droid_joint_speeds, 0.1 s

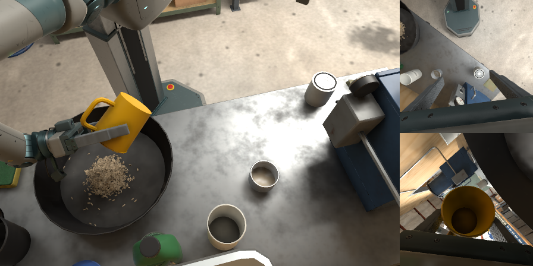R joints 147 56 117 128 57 94 -58, 320 -415 1081, 69 73 3, -50 50 -70, 98. L joints 133 7 -106 69 -47 97 -121, 582 -20 1328, 0 0 -100, 0 100 0, 128. Torso joints 722. Camera 679 -612 1697, -27 39 -88, 85 53 -2

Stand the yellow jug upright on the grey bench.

[0.24, -0.49, 0.27, 0.37, 0.35, -0.85, -1.31, 0.31, 0.00, -0.01, 0.00, 0.00, 0.00, 0.00, 0.00, 0.00, 0.000]
